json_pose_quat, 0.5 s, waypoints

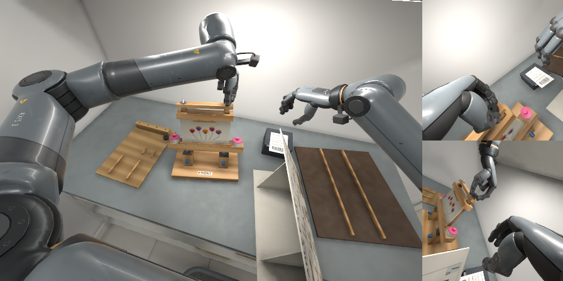R 624 -96 297, 15 21 -97, 58 77 26, 34, tips 17 22 123, 26 72 125, 6 73 125, -15 72 121. L 606 108 328, -18 -4 -98, -98 1 18, 17, tips 18 -31 123, 25 -64 123, 6 -66 124, -13 -40 61. Base. Head 17 49. Camera 125 21 683, 63 19 -75, 29 -96 0
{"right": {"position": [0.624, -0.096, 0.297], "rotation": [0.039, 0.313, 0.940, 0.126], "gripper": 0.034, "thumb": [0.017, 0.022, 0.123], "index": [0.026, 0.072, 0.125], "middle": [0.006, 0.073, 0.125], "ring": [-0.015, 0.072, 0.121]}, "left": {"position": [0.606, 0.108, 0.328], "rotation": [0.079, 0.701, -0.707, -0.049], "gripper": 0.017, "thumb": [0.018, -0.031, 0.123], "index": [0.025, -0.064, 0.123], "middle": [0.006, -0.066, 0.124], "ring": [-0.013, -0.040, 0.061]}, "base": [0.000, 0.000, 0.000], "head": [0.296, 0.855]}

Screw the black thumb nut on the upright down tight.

{"right": {"position": [0.624, -0.095, 0.297], "rotation": [0.039, 0.313, 0.941, 0.125], "thumb": [0.017, 0.021, 0.123]}, "left": {"position": [0.606, 0.113, 0.327], "rotation": [0.094, 0.230, -0.969, -0.001], "gripper": 0.002, "thumb": [0.019, -0.058, 0.112], "index": [0.024, -0.053, 0.120], "middle": [0.006, -0.051, 0.118], "ring": [-0.013, -0.041, 0.057]}}
